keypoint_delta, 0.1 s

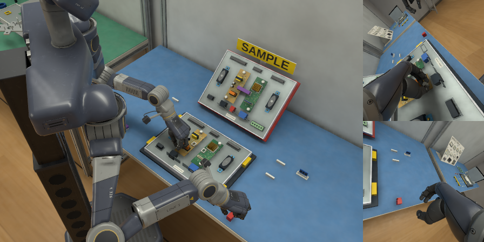R 178 1025 551, 0 100 0, 99 0 14, 28, tips 15 25 124, 24 68 125, 6 69 125, -10 41 66, -21 39 59. L -7 1109 899, 0 100 0, -76 0 65, 5, tips 15 -36 124, 24 -56 125, 5 -56 125, -10 -43 56, -22 -42 51. Base. Camera 1978, 1 73 68, 100 -1 0

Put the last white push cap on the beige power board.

R500500500495500499504500500t500500500m500500500r500500500l501500500 L500505501504501496497501502t501487496i498507497m501505498r500500500l500500500 B500500500
